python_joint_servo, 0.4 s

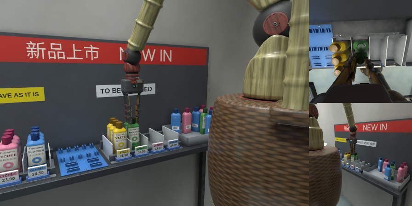R joints 2 23 38 88 0 31 22, 587 -21 149, 0 0 -100, -41 -91 0, 26. Torso joints 417. Base. Camera -35 662 368, 58 -80 -16, -81 -59 0
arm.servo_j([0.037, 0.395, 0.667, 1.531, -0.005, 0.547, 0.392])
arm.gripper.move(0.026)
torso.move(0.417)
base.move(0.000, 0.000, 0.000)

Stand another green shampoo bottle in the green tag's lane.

arm.servo_j([0.037, 0.394, 0.668, 1.532, -0.006, 0.546, 0.393])
arm.gripper.move(0.038)
